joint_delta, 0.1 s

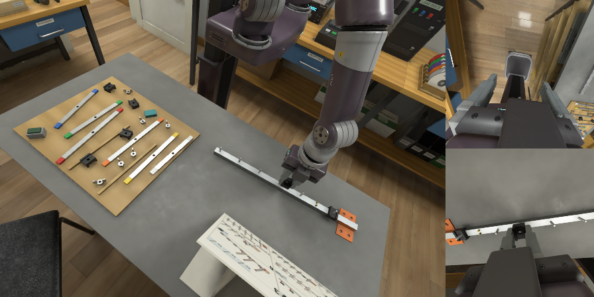R joints 37 41 24 86 0 28 45, 397 -447 77, 0 0 -100, -99 -14 0, 25. L joints -29 9 3 114 0 54 30, 350 25 321, 0 0 -100, 0 -100 0, 94. Torso joints 807. Base. Camera 323 -825 593, -22 54 -81, 81 56 16

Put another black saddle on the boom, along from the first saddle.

R459545473440507537550475 L500500500500501500500500 B500500500
